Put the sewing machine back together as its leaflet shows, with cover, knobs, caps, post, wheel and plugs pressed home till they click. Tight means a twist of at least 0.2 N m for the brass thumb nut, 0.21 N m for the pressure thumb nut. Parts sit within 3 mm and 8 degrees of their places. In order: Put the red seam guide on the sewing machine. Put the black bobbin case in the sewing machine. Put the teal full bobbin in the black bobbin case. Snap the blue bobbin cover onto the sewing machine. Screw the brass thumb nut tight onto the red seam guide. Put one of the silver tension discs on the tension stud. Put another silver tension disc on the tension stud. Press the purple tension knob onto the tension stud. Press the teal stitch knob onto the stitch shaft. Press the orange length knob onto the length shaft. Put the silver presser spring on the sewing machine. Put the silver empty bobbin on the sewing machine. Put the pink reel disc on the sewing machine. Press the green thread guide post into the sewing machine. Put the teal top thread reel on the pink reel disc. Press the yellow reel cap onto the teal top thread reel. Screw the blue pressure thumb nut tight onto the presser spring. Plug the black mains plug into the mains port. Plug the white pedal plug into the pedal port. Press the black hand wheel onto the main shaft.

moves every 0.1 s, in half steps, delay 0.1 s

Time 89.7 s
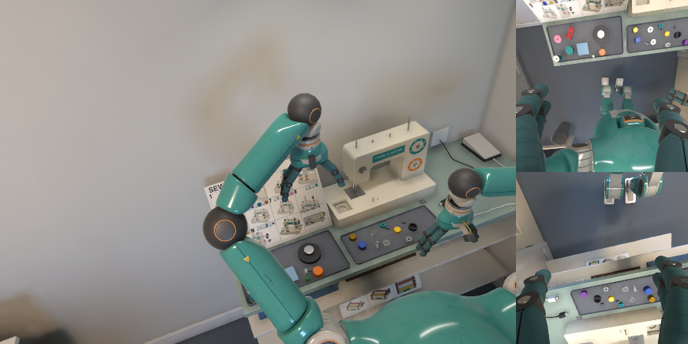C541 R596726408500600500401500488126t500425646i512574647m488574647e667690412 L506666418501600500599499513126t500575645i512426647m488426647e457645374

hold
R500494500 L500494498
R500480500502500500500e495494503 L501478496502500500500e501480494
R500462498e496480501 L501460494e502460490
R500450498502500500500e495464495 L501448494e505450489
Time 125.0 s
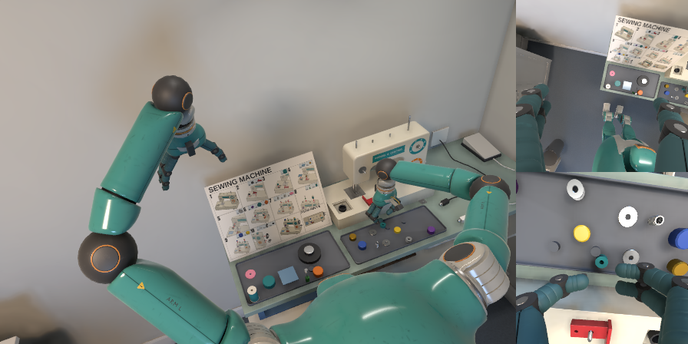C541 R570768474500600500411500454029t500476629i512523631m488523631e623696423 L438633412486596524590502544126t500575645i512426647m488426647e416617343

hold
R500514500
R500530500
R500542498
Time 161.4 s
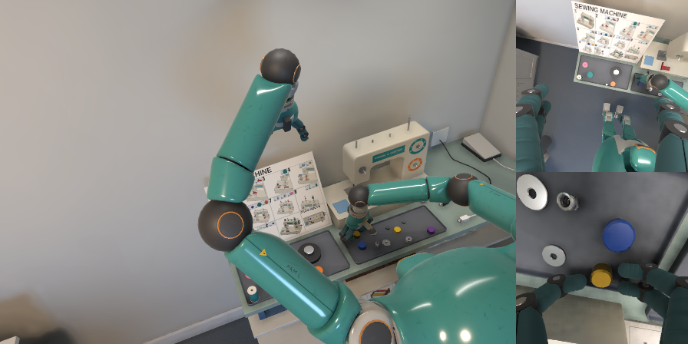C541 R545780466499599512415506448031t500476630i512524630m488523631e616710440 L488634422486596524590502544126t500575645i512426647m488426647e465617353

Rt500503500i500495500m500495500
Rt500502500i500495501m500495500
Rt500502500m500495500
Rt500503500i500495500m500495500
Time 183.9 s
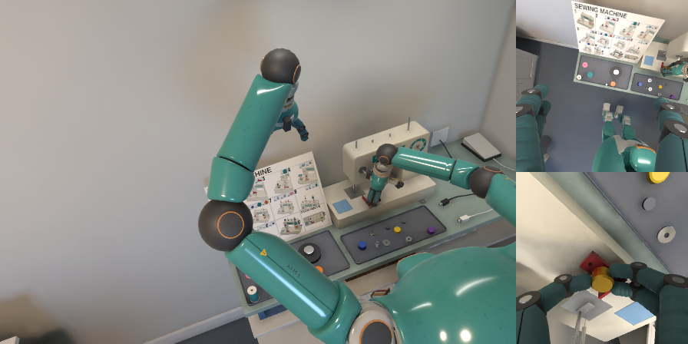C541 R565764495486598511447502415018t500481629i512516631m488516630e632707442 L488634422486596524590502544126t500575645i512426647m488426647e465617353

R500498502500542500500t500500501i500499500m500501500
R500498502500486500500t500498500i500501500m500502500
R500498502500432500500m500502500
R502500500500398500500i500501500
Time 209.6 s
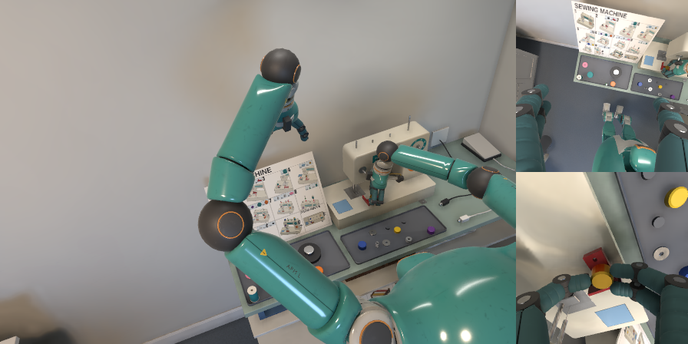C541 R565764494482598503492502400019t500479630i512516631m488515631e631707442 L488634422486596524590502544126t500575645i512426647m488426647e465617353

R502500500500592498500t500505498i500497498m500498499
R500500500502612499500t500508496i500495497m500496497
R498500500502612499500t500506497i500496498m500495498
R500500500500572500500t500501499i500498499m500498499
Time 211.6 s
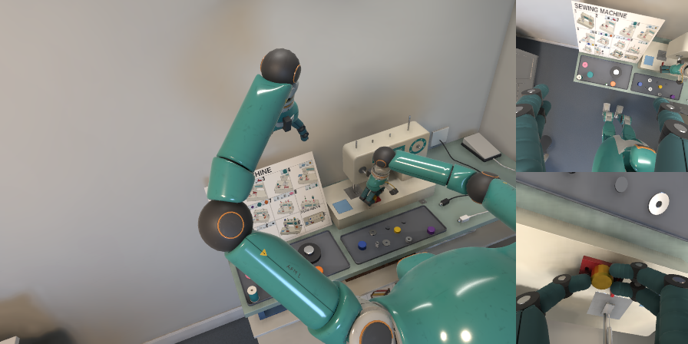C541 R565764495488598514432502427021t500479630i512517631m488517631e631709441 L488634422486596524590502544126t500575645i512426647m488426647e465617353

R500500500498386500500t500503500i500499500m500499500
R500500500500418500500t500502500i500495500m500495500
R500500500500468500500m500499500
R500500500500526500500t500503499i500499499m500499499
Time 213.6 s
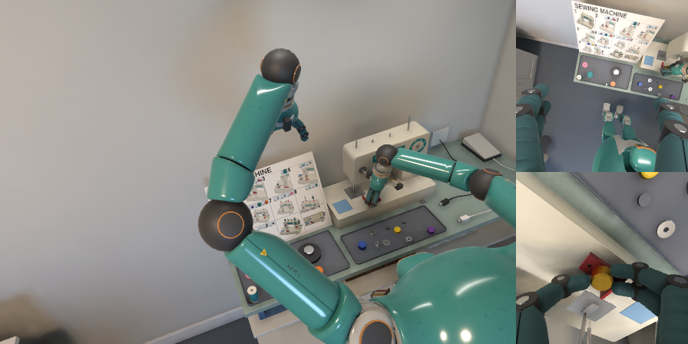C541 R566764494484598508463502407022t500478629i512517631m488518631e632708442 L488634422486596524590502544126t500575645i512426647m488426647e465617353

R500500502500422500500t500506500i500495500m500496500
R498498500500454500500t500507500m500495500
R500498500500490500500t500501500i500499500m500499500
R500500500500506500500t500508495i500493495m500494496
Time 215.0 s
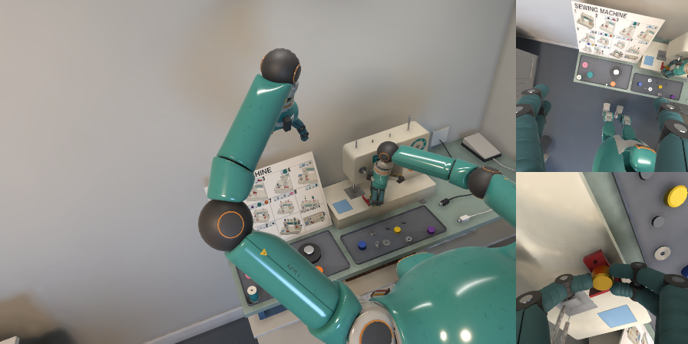C541 R566764495483598505482502402017t500482629i512516631m488516630e631707442 L488634422486596524590502544126t500575645i512426647m488426647e465617353

R498498500502530500500
R498498500502530500500
R498498501500522500500
R498498501500514500500
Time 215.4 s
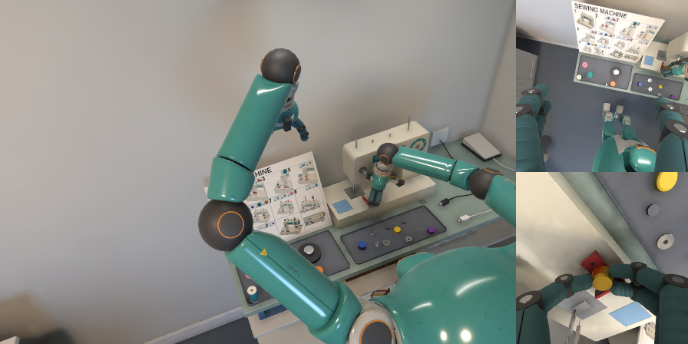C541 R566764495484598508463502407017t500482629i512516631m488517630e632708442 L488634422486596524590502544126t500575645i512426647m488426647e465617353

R498498501502512500500
R498498501502512500500
R498498501500512500500
R498498501500510500500
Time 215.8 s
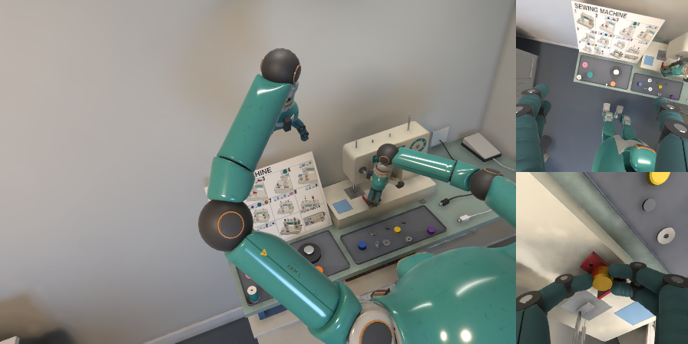C541 R566764494485598509457502410017t500482630i512515631m488517630e632708442 L488634422486596524590502544126t500575645i512426647m488426647e465617353

R497498503500510500500
R497498503502512500500
R497498503502512500500
R497498503502512500500
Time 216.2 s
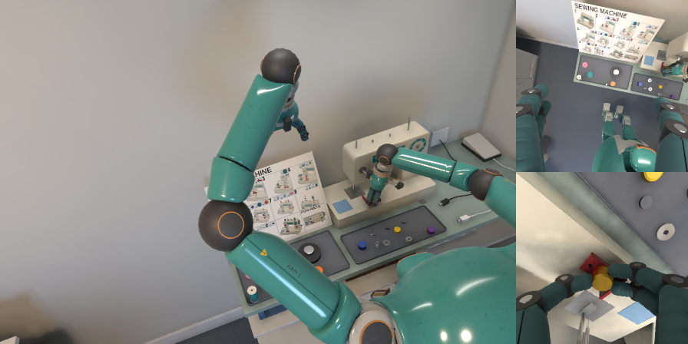C541 R566764494486598510450502413017t500482630i512515631m488517630e632709441 L488634422486596524590502544126t500575645i512426647m488426647e465617353

R497498503500512500500
R500500500500498500500
hold
hold
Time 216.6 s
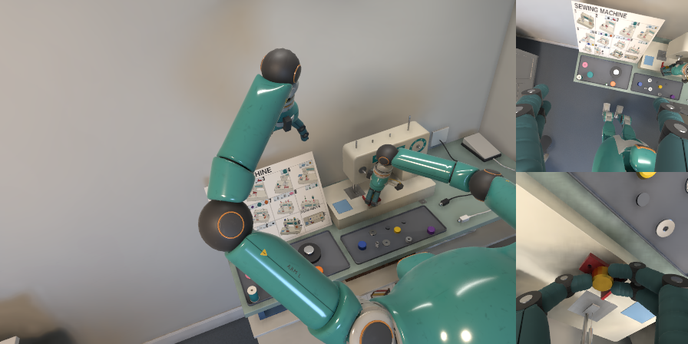C541 R566764494486598510449501414017t500482630i512515631m488517630e632709441 L488634422486596524590502544126t500575645i512426647m488426647e465617353

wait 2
Rt500517489i500486491m500486493
R500498500t500506497i500495498m500495498
Rt500499500i500501500m500501500
Rt500498500i500502500m500502500
Rt500497500i500504500m500503500
R500500500t500497500
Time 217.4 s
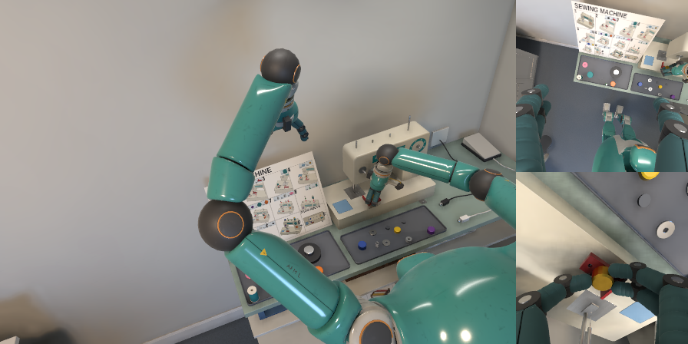C541 R566764494486598510449502414020t500480630i512516631m488518631e632709441 L488634422486596524590502544126t500575645i512426647m488426647e465617353

hold
Rt500499500i500502500
Rt500501500
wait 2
R500492498i500500499
R501482494500496500500t500497500i500504499m500504500
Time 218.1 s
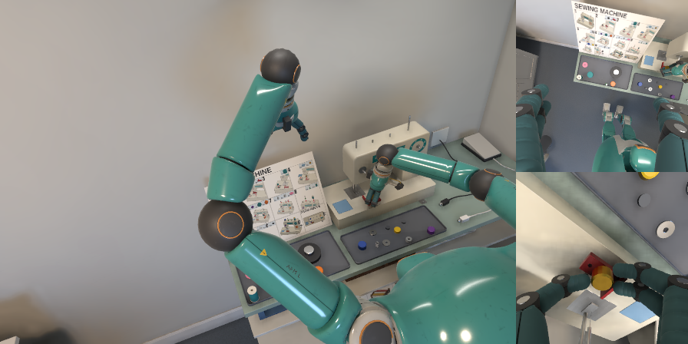C541 R566764494486598510449502414024t500478630i512520631m488520631e632708442 L488634422486596524590502544126t500575645i512426647m488426647e465617353

R504474483501478496500t500494500i500507500m500506500
R504472466502458492500i500506500
R504474450503438488500
R503476437503422486500
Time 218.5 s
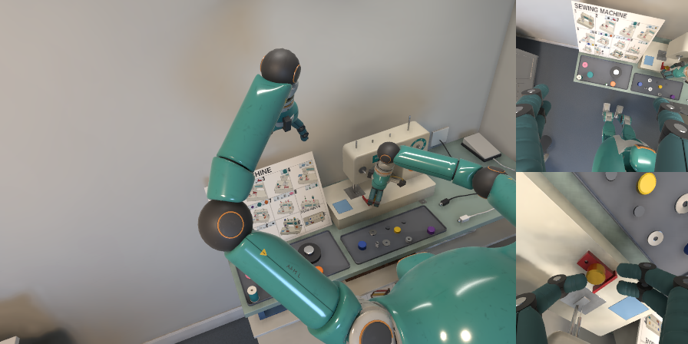C541 R567759490487599509463504407034t500474630i512525631m488525631e635707442 L488634422486596524590502544126t500575645i512426647m488426647e465617353

R504480435501418486500
R503490437501418486500
R503508439499418487500
R504526441497416489500
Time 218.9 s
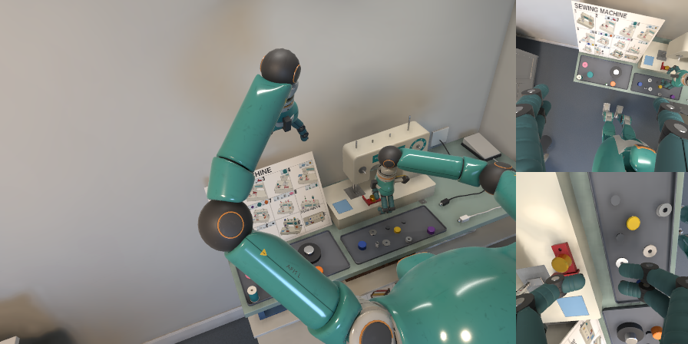C541 R568756475494600506530507405037t500472630i512526631m488526631e640704442 L488634422486596524590502544126t500575645i512426647m488426647e465617353

R503538445497416489500
R503542447496416491500
R502544449494418490500
R504542451494422492500
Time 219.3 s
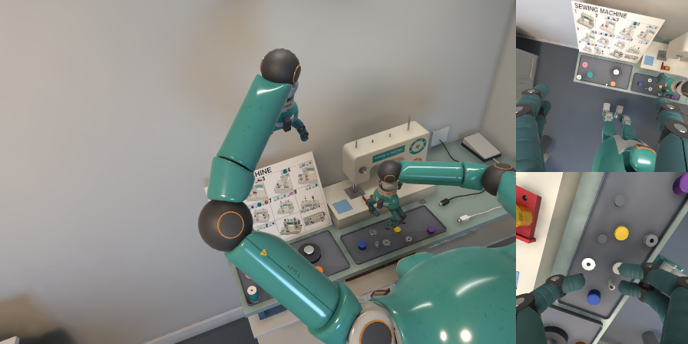C541 R568763464499600502576502435037t500472630i512526631m488526631e640705442 L488634422486596524590502544126t500575645i512426647m488426647e465617353

R501534461495438495500
R500522473497458497500e497494503
R500510485499480498500e497488503
hold
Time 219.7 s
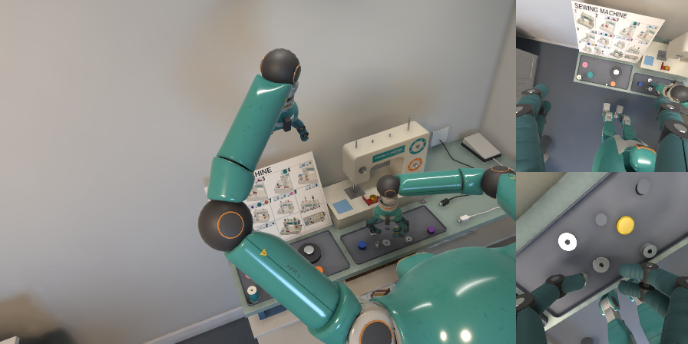C541 R569770455504600500597496478037t500472630i512526631m488526631e639706442 L488634422486596524590502544126t500575645i512426647m488426647e465617353

R500500502500500500500
hold
hold
R500500500
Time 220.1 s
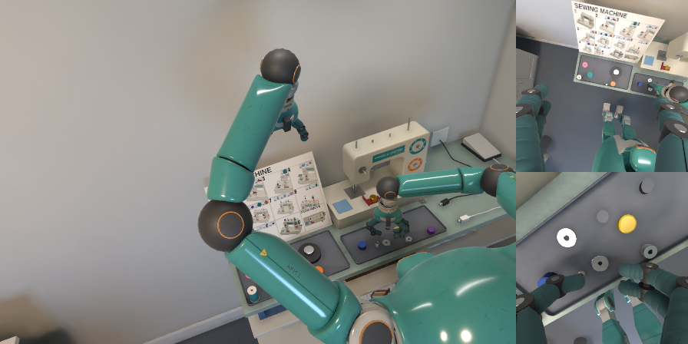C541 R569771455505600499597495478037t500472630i512526631m488526631e639706442 L488634422486596524590502544126t500575645i512426647m488426647e465617353

hold
R500508500
R500522500e498500501
R499534498e496500501
R499540498e494500500
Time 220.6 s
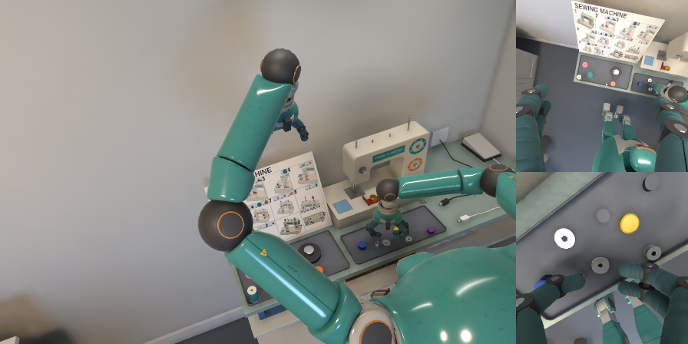C541 R569775455505600499597495478037t500472630i512526631m488526631e639706442 L488634422486596524590502544126t500575645i512426647m488426647e465617353

R500538500e494500500
R500530500e496500501
R500518500e498500501
R500508500
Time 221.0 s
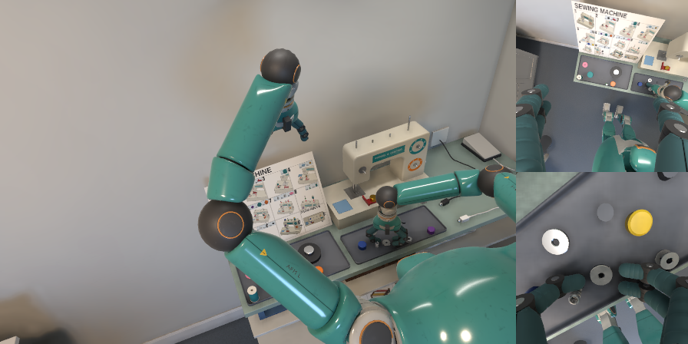C541 R569781455505600499597495478037t500472630i512526631m488526631e637706442 L488634422486596524590502544126t500575645i512426647m488426647e465617353

hold
hold
hold
Rt500507500i500495500m500495500
hold
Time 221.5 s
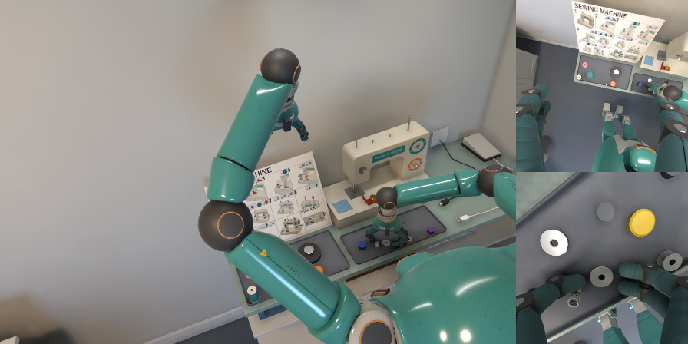C541 R569782455504600500597496478034t500474630i512526631m488525631e637706442 L488634422486596524590502544126t500575645i512426647m488426647e465617353

Ri500495500m500495500
Ri500495500m500495500
Rt500501500i500495500m500495500
Rt500502500i500495500m500495500
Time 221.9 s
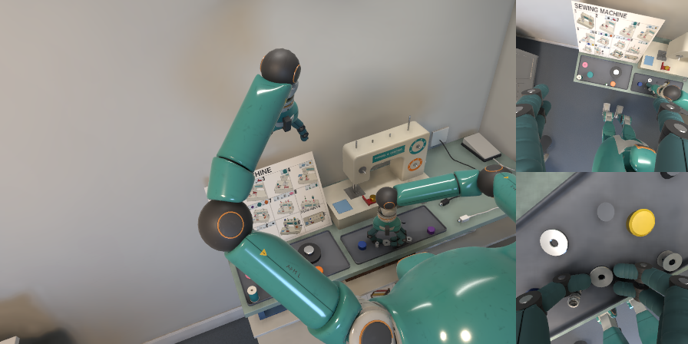C541 R569782455504600499597496478022t500479630i512519631m488519631e637706442 L488634422486596524590502544126t500575645i512426647m488426647e465617353

Rt500503500i500495500m500495500
Rt500504500i500495500m500495500
Rt500500499i500499499m500499499
R500502500t500502498i500498498m500497498
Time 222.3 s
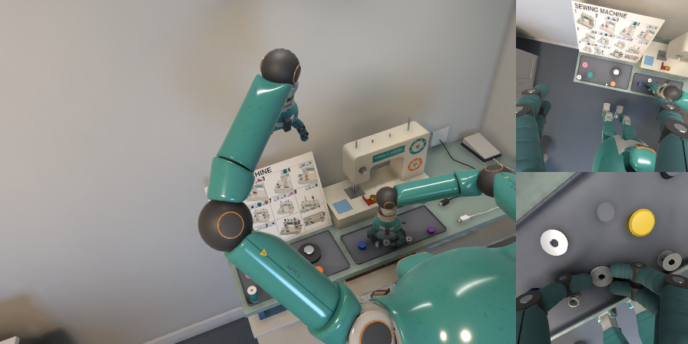C541 R569781455504600500597496478018t500481631i512516632m488516632e637706442 L488634422486596524590502544126t500575645i512426647m488426647e465617353

Ri500497498
R500502500t500504498m500496498
hold
R500502500
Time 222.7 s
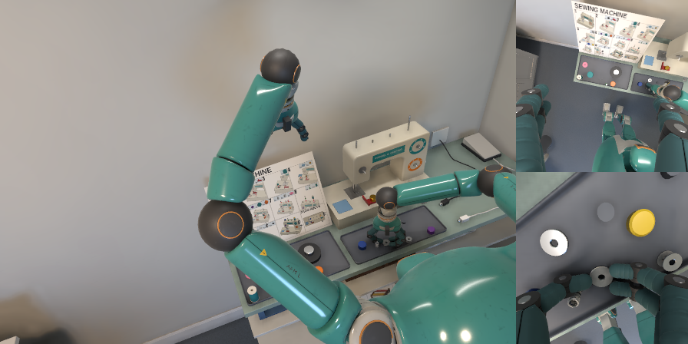C541 R569782455504600500597496478018t500480629i512516631m488516631e637706442 L488634422486596524590502544126t500575645i512426647m488426647e465617353

hold
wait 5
R500498500
R500494500
R500486502501504502500
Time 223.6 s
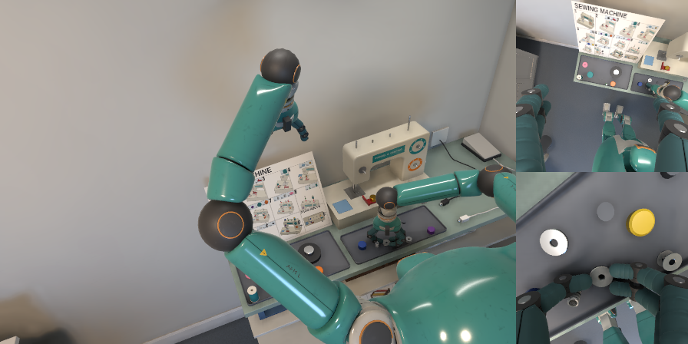C541 R569781455505600499597495478018t500480630i512516631m488516631e637706442 L488634422486596524590502544126t500575645i512426647m488426647e465617353

R499478506507512504500
R497470512516528508500
R496466517526544513500
R496464524531554518500
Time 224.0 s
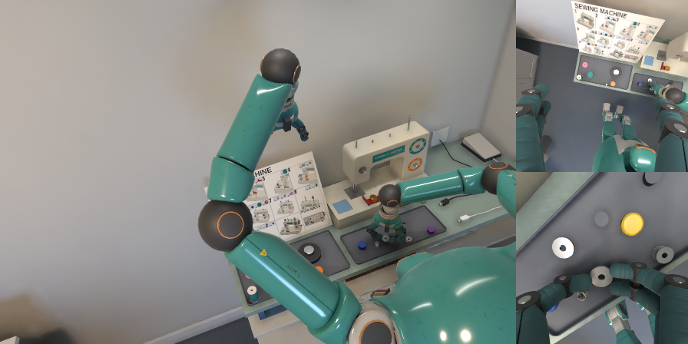C541 R568775458500599511591505459018t500480630i512516631m488516631e641704442 L488634422486596524590502544126t500575645i512426647m488426647e465617353

R494462525532558522500
R494460525530558528500
R494462525530558530500
R494464525529556534500
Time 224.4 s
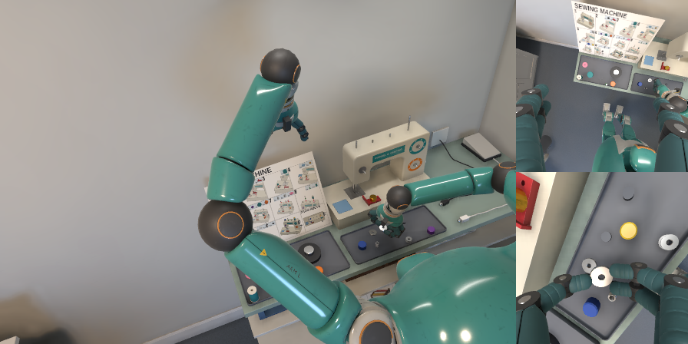C541 R567768463491594532567529432018t500480630i512516631m488516631e645704442 L488634422486596524590502544126t500575645i512426647m488426647e465617353

R494464525528554538500
R494464525527552542500
R494464525524548543500
R494464525523546547500
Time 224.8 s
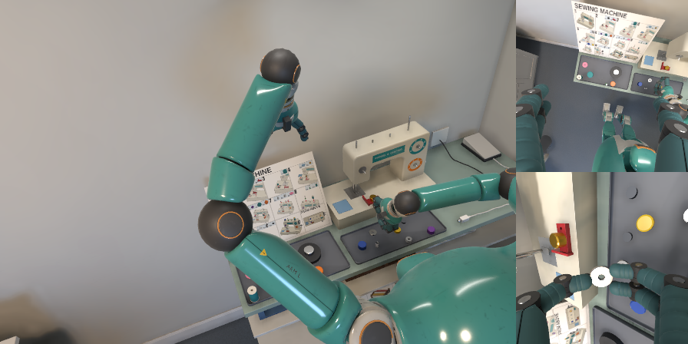C541 R565759470482580558519560423018t500480630i512516631m488516631e650710438 L488634422486596524590502544126t500575645i512426647m488426647e465617353

R494464525522546551500
R494466525522542553500
R494464525521540555500
R494464525520536559500
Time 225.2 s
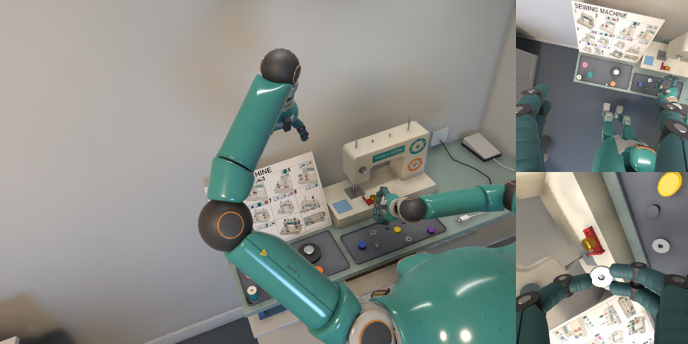C541 R564751475477563574475570433018t500480630i512516631m488516631e652717435 L488634422486596524590502544126t500575645i512426647m488426647e465617353

R493464527521532563500
R495464528521528563500
R495466528519524564500
R493466527518520566500t500503499i500496498
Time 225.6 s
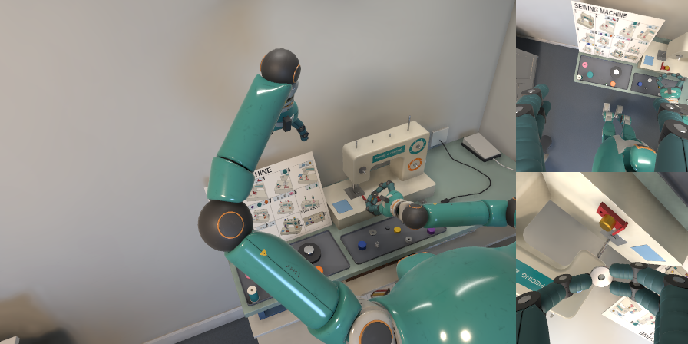C541 R562742482471535589427552456018t500480630i512516631m488516631e653729426 L488634422486596524590502544126t500575645i512426647m488426647e465617353

R493466527518518566500
R493464527516512568500
R493466527515508565500
R495476519513506548500
